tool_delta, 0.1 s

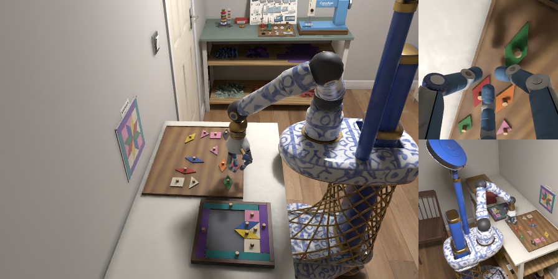R 71 850 985, -1 100 0, -96 -1 27, 18, tips 0 -17 146, 15 9 147, -15 8 147. Base. Camera 1717, -3 59 81, 100 5 0

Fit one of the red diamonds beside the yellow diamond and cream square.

R458514503500499503499t500501500i500500500m500500500 B500500500
